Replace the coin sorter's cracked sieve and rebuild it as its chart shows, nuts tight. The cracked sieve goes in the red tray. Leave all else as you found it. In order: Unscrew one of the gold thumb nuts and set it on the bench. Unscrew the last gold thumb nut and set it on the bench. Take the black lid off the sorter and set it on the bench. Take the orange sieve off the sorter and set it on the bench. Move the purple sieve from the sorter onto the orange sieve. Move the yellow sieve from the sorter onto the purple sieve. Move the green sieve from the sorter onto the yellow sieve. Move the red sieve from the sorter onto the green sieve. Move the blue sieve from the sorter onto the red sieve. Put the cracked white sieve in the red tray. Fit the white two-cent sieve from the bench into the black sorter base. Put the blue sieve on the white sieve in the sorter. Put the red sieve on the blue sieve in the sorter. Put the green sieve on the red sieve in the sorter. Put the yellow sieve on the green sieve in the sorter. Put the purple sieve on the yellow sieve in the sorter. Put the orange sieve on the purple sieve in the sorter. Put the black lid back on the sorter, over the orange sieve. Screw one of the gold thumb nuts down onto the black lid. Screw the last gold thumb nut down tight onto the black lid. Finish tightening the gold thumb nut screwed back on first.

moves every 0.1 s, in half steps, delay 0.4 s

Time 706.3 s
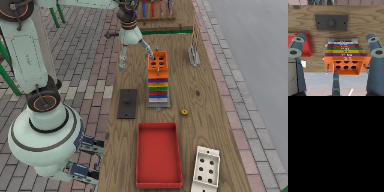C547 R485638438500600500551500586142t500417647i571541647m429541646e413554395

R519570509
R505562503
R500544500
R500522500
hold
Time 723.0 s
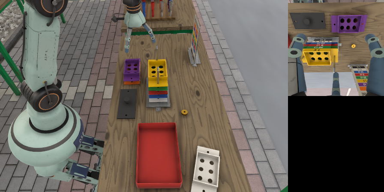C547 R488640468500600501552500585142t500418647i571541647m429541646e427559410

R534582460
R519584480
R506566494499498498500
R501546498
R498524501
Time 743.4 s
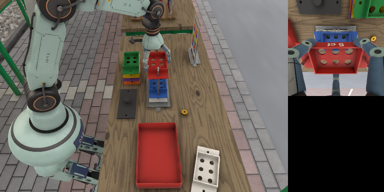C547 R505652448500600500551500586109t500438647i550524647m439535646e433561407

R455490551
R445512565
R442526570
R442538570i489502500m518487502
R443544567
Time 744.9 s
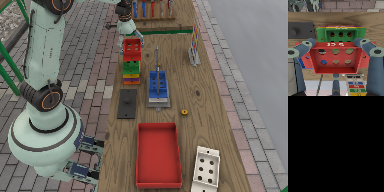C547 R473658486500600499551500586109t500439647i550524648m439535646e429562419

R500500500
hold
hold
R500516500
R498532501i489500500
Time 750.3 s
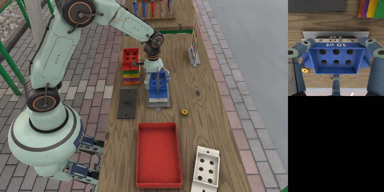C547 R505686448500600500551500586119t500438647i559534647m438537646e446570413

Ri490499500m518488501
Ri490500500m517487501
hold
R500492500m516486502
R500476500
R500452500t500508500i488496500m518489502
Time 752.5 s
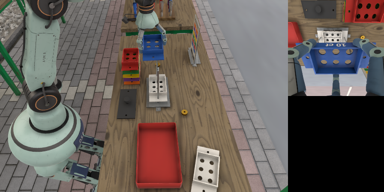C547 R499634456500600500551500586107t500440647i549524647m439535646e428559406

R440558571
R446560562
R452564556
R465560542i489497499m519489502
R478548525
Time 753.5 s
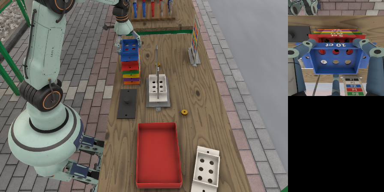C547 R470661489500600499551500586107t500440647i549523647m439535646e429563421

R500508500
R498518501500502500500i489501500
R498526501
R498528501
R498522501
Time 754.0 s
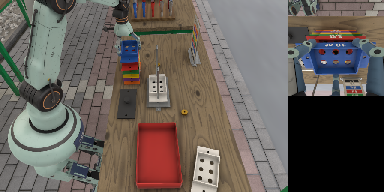C547 R470662490500600500551500586107t500440647i549523647m439535646e429563422

R500516500
hold
hold
hold
Rt500505500i492499500m514491502
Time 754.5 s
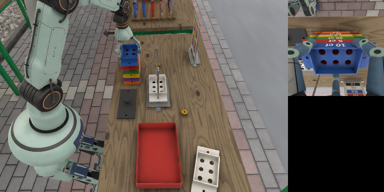C547 R469669490500600500552500585107t500441647i549523647m439535646e431564424

R500500500t500502500i497500500m505497501
R500498500t500499500i501501500m499501500
R500496500t500497500i503502500m497502500
R500482500t500495500i505503500m496502500
R500462500t500481499i521515499m491505500
R505438494t500483500i520515499m493504500
R512420486t500487500i515512499m497502501
R527416467t500494500i505505499
R543422449i501502500
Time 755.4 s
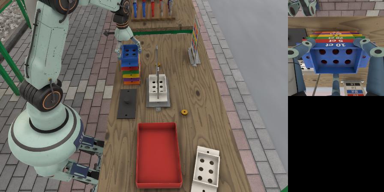C547 R469667490500600500552500585113t500438647i551525647m435538646e430564423

R554436436
R562450429
R568468423
R569488418
R568514421
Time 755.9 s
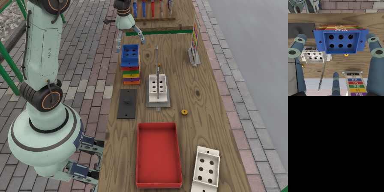C547 R475648483500600500552500585142t500418647i571540647m429541647e427560415

R565536426
R556562437
R543580449
R532596461
R523602474
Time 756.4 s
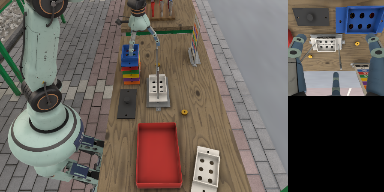C547 R493641462500600501552500586142t500418647i571541647m429541647e428559408

R516608483
R510606491
R503604497
R500594500500498500500
R500572500
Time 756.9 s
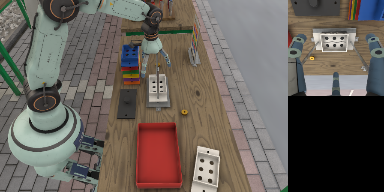C547 R504664449500600500552500585142t500418647i571541647m429541647e437564409

R500548500
R500522500
hold
hold
hold
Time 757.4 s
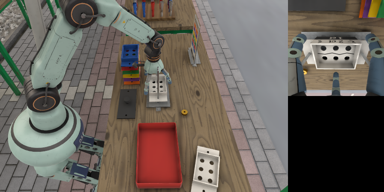C547 R506690448499600500551501586142t500418647i571541647m429541647e448572414

Rt500512500i489494500m510494500
hold
Rt500511499i491495499m509495499
Rt500507499i491495499m508495499
Rt500506500i490495500m509495500
Rt500498501i489494500m499501500
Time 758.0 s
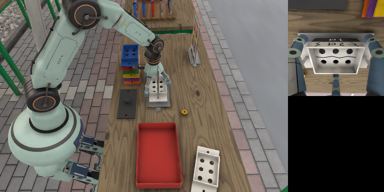C547 R506693448500600500551500586134t500425647i565537648m435538648e449573414

Ri497499501m504498501
Rt500502501i492497501m511494502
Rt500508501i487494501m518490502
Rt500510502i485493501m519490502
hold
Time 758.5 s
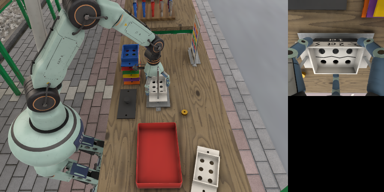C547 R506693448500600500551500586118t500431647i555530646m439535646e449573414

Rt500507501
hold
Ri488498500
hold
R500494500
R500480500i488499500
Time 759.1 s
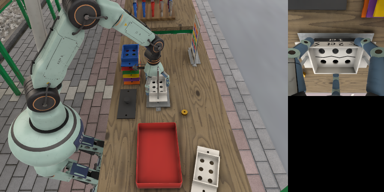C547 R506692448500600500551500586112t500435648i552525647m441534647e449573414

R500458500
R500438500
R500418500
R499408498m518489501
R499404498
R500402500
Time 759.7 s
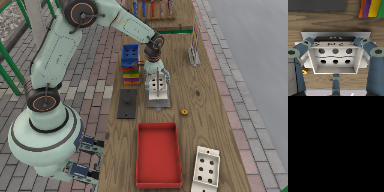C547 R506686448500600500551500586112t500435648i552525647m440534647e447571413

R500404500
R500402500
R500404500i488501501m517489502
R500402500
R500406492
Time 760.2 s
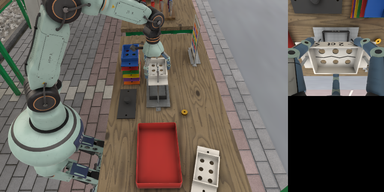C547 R506661448500600500551500586111t500435648i551525647m440534646e437564409

R499414477i489498500m518490502
R499432454
R497456428
R497482407
R496502399
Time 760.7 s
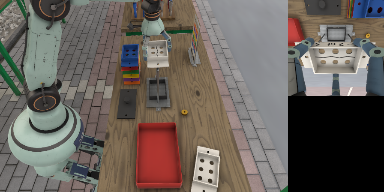C547 R505635447500600500551500586111t500435648i550525648m440534647e431560405

R496518399
R495528401
R495536401
R497540403498502499500
R497544407
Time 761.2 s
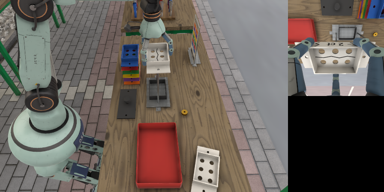C547 R505628424500600501551500586111t500435648i551524648m440534647e423556398

R497548407
R497550409
R498552411
R497558413
R497560415i489500500
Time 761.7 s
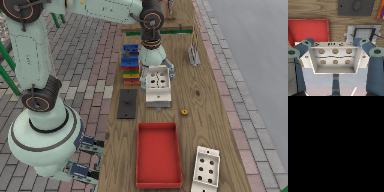C547 R504639398500600501552499586111t500435648i551524648m440534647e419555395

R498562419
R496568420
R498570425
R497576430
R499580442
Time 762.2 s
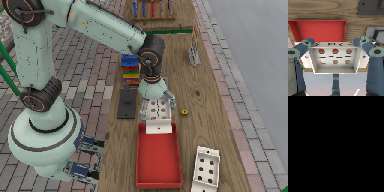C547 R503654374500600501552499586111t500435648i551524648m440534647e424557392

R500582458
R499574475
R499552490
R499530498
R500512500500500500500
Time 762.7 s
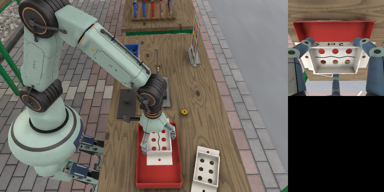C547 R502675356500600500552500586111t500435648i551524648m440534647e435562385

hold
hold
R494502508
R488512516
R491532513
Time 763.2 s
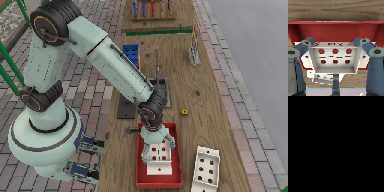C547 R502685353500600500552500586111t500435648i551524648m440534647e442566381

R497552505
R501558502
R500552500
R500534500
R500522500
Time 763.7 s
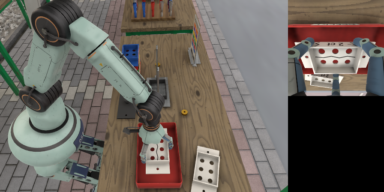C547 R501690356500600500552500585111t500435648i551524648m440534647e442566382

hold
R500502500
hold
hold
Rt500504501i492499500m514492502
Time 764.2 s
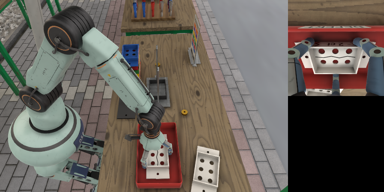C547 R501701356500600500552500585110t500435648i551524648m440534647e449571379

R500498500t500501500i497500500m505497501
Rt500499500i501501500m499501500
R500494500t500497500i503502500m497502500
R500482500t500495500i504503500m496502500
R500468500t500484499i520515499m490506500
R498446501i518515499m492505500
R502428499
R511426495500502500500t500498499
R524434491500506500500i501502499m501500500
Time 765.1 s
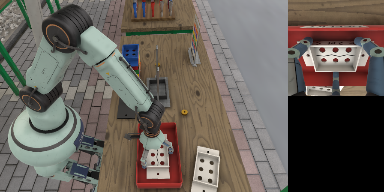C547 R501698356500600500552500585120t500430648i554526648m435537646e448571380

R549454481501510502500
R575470471500512500500
R590488466500512500500
R594502465500512500500
R594514465500514500500
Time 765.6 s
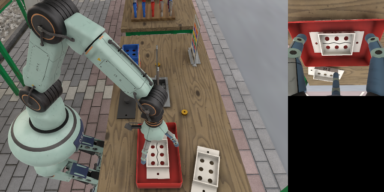C547 R504680354500600500554500584142t500418647i571540647m429541646e440565383

R591522464499514498500
R590530464499512498500
R586538467499512498500
R575546473499512498500
R560550478499510498500
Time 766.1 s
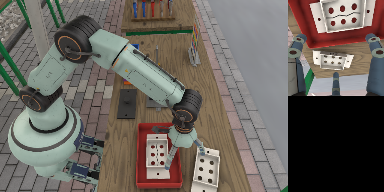C547 R529679345499600500564500577142t500418647i571541646m429541646e455577376

R538546486499508498500
R515534493
R504518499
R500506500499500498500
hold
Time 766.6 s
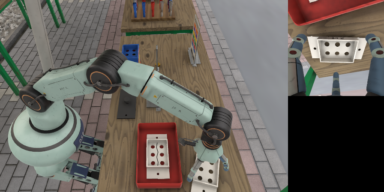C547 R549691337499600500572501569142t500418647i571541646m429541646e471600368

hold
R496512507
R491524513500502500500
R493532511
R497534505
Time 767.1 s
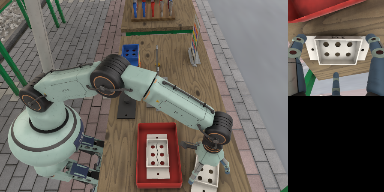C547 R550694337500600500573500569142t500418647i571541646m429541646e473604368

R500524500
hold
hold
hold
Rt500512500i489494500m511494500
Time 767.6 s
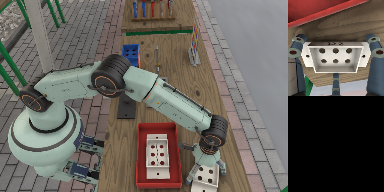C547 R548701339500600500573500568142t500418647i571541646m429541646e474604368

hold
Rt500511500i490494500m510494500
Rt500507500i490495500m509494500
Rt500506500i490494500m499501500
Rt500493500i489495500m498501500
Rt500496500i498500501m505497501
